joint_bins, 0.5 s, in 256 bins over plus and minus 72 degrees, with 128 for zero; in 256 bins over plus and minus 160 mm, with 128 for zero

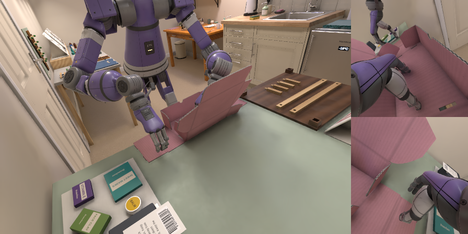R joints 51 39 -43 100 31 -68 32, 518 -180 835, -7 -1 -100, 98 16 -7, 62, tips 15 9 125, 21 86 125, 4 85 125, -12 86 121. L joints 42 24 -31 93 58 -73 -49, 442 67 797, 1 -1 -100, -23 97 -1, 85, tips 14 1 126, 21 -95 127, 5 -102 125, -12 -101 121. Torso joints 469. Base. Camera 1016 -284 1261, -78 29 -56, 43 89 -14

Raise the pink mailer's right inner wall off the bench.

124 126 127 121 124 137 127 165 128 128 128 128 128 128 128 128 128 128 128 128 128 128 128 128 128 128 128 184 128 128 128 128 128 128 128 128 128 128 128 128 128 128 128 128
